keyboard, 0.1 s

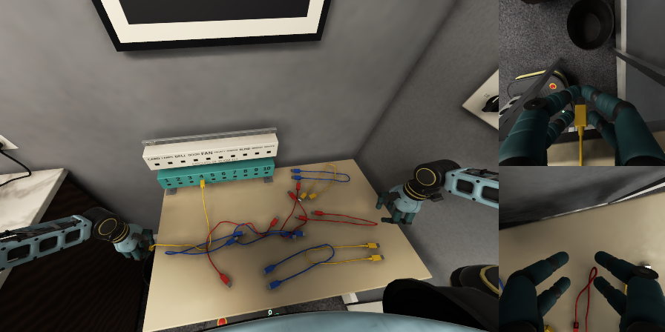R 472 596 281, 1 100 0, -6 0 -100, 30, tips 18 -23 131, 19 23 131, -19 23 131, -19 -23 131. L -375 703 200, 12 99 -1, 5 0 100, 0, tips 19 6 132, 19 -8 132, -19 -17 131, -19 15 131. Base. Camera 1449, 0 77 63, 100 0 0

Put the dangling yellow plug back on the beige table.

L> thumb 0 -2 -1 index 0 3 -2 middle 0 3 -1 ring 0 -4 -1
